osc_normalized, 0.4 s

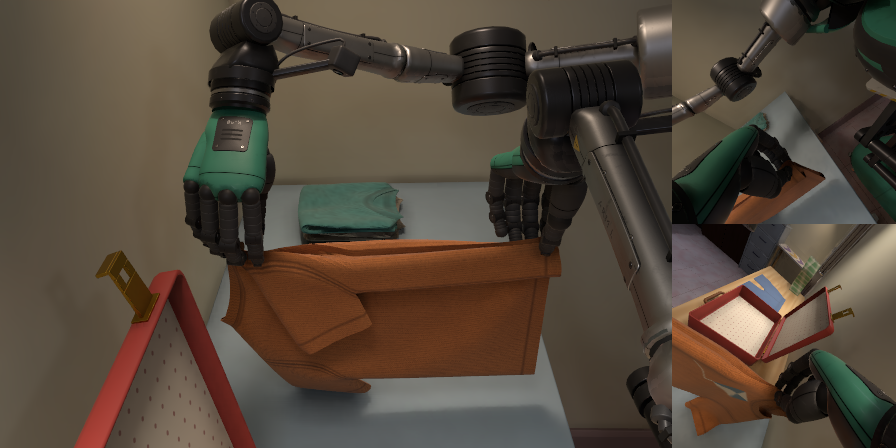R 605 -49 242, 4 0 -100, 11 99 1, 0, tips 17 43 122, 22 58 126, 4 58 125, -13 51 122, -27 54 109. L 312 -35 242, 0 -1 -100, 6 100 -1, 0, tips 16 -45 122, 20 -60 125, 4 -59 125, -12 -54 122, -27 -56 109. Base. Camera 498 539 630, 3 -85 -53, -100 0 -5

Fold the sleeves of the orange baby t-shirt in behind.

[0.001, 0.082, 0.228, 0.000, 0.000, 0.000, 1.00, 0.000, 0.000, 0.000, 0.000, 0.000, 0.000, 0.000, 0.000, 0.000, 0.000, 0.000, 0.000, 0.000, 0.000, 0.000, 0.005, 0.087, 0.231, 0.000, 0.000, 0.000, 1.00, 0.000, 0.000, 0.000, 0.000, 0.000, 0.000, 0.000, 0.000, 0.000, 0.000, 0.000, 0.000, 0.000, 0.000, 0.000, 0.000, 0.000, 0.000]
